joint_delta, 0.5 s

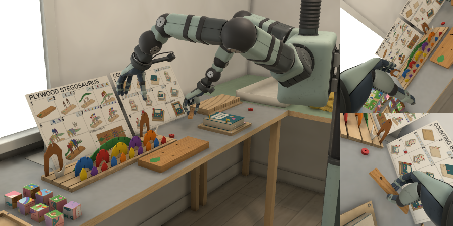R joints 112 12 -15 87 -27 8 -25, 577 -293 74, -1 0 -100, 96 26 -1, 17, tips 13 25 104, 20 55 105, 6 54 105, -8 34 48. L joints 148 61 37 92 50 -22 -79, 530 372 325, 0 0 -100, -91 41 1, 81, tips 13 10 103, 18 -89 104, 3 -89 105, -11 -90 102. Torso joints 748. Base. Camera -111 1612 694, 37 -88 -30, -92 -39 0

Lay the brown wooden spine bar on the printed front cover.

R536530424551323421267486t501511497i499494499m500493498r499502499 B500500500
